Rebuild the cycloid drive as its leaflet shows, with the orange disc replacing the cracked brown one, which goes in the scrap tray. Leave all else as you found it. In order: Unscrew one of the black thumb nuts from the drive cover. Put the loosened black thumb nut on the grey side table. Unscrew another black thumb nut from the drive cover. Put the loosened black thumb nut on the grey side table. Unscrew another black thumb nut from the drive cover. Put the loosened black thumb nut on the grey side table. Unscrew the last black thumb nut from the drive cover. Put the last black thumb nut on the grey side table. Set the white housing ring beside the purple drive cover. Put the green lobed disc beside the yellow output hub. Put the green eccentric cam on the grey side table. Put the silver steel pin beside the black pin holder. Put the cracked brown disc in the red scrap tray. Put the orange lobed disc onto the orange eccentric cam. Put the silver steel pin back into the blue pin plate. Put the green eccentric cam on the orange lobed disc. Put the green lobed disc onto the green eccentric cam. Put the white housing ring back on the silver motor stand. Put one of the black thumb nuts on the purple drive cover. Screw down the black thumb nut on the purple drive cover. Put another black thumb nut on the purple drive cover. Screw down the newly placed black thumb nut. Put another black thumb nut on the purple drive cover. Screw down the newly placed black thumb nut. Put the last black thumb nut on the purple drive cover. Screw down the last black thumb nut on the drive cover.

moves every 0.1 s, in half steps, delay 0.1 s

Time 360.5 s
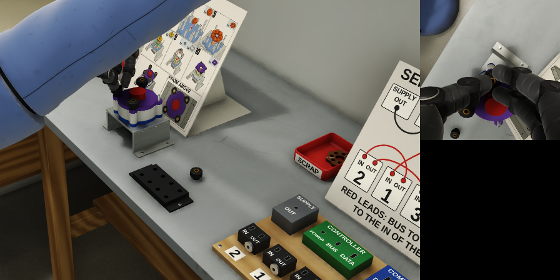C535 R461678558500600500532500595000t500491674i515512677m485514678e524561476

R498496500500490500500t500501500i500498499m500496498
R500496498500456500500t500493502i500504501m500501500
R500496498500422498500t500489502i500507501m500504500e495486495
R500498500500408498500t500488503m500505501
R498498502500406500500i500504501e495486495
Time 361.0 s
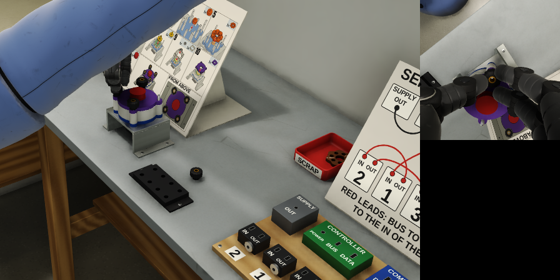C535 R462678558500600500491500600010t500484676i515516678m485516677e524560475

R500498502500406500500t500498501
R500498500500406498500e493486495
R500498500500406500500
R498496502500406500500e493486495
R498498502500406500500
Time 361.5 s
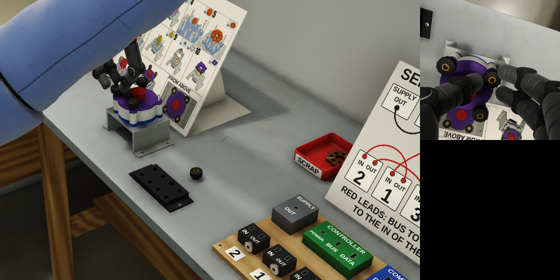C535 R462678559500600500417500555017t500480677i515519678m485518678e521555474

R498498504500406498500e492484499
R500498504500408498500
R498496504500406500500e490482499
R496498502500406500500
R496498502502406500500e486484498
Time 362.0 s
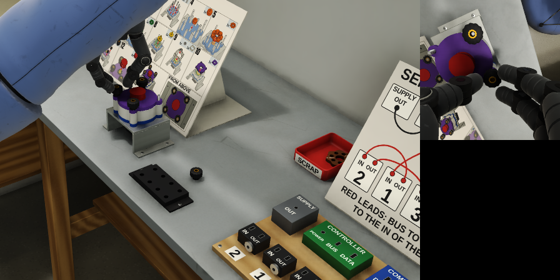C535 R462678559500600500405500470017t500480677i515519678m485518678e518550474

R496498502500406500500
R496496502500406498500
R494498503500406500500e490486501
R496498502500406500500
R496498500500406498500e486482498
